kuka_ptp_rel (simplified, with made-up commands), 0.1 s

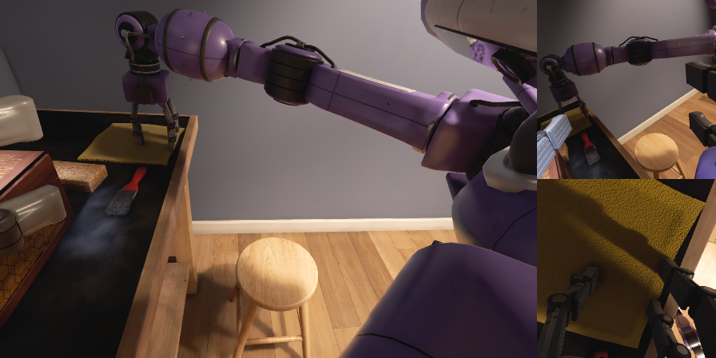R joints 123 33 -66 32 -98 96 69, 803 -85 905, 0 0 -100, -69 -72 0, 69. L joints 24 72 46 117 -33 69 -44, 448 235 1155, 21 -97 -11, -98 -21 1, 128. Torso joints 310. Camera 202 250 1251, 47 -67 -58, -78 -62 9

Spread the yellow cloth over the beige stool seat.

R: PTP_REL {A1 -0.09, A2 0.18, A3 -0.03, A4 0.50, A5 -0.06, A6 -0.07, A7 0.24}
R: GRIP(58.5)
L: PTP_REL {A1 0.01, A2 -0.01, A3 -0.03, A4 -0.06, A5 0.01, A6 0.04, A7 -0.04}
